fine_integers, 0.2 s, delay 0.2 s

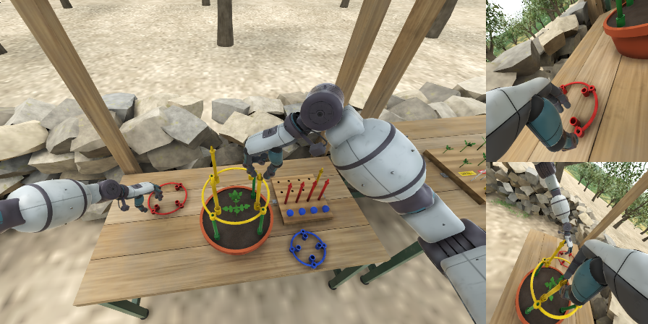R 519 -27 470, -1 0 -100, 20 98 0, 6, tips 21 38 153, 24 77 154, 9 53 86. L 645 483 69, 1 0 -100, -88 48 -1, 61, tips 22 -17 153, 34 -98 155, 9 -98 154. Head 3 46. Camera 136 4 909, 70 4 -72, 5 -100 0
51855,-2711,47023,-3082,-31180,-23,613,2100,3850,15313,2360,7662,15433,907,5343,8607,64525,48290,6881,-16026,26932,-80,6053,2152,-1744,15305,3369,-9830,15450,886,-9843,15428,509,8005

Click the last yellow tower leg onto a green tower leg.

52268,-3221,50325,-3081,-31168,-21,696,2081,3820,15314,2376,7739,15523,857,5358,9081,64480,48277,6810,-16030,26942,-70,6074,2159,-1754,15306,3390,-9869,15404,883,-9840,15432,515,8012
